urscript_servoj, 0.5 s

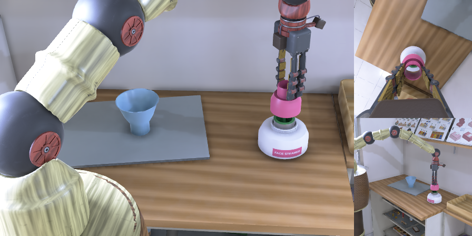R joints 29 62 5 56 0 56 -158, 728 -392 204, 1 0 -100, 79 61 1, 48. Torso joints 410. Base. Camera -569 -384 1013, 80 18 -58, 19 -98 -5
servoj([0.5145, 1.0821, 0.0878, 0.9710, 0.0071, 0.9856, -2.7490])
rq_move(162)
set_torso([0.410])
set_base([0.000, 0.000, 0.0000])

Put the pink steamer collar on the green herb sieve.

servoj([0.5114, 1.0786, 0.0896, 0.9751, 0.0071, 0.9829, -2.7458])
rq_move(180)
set_base([0.000, 0.000, 0.0001])
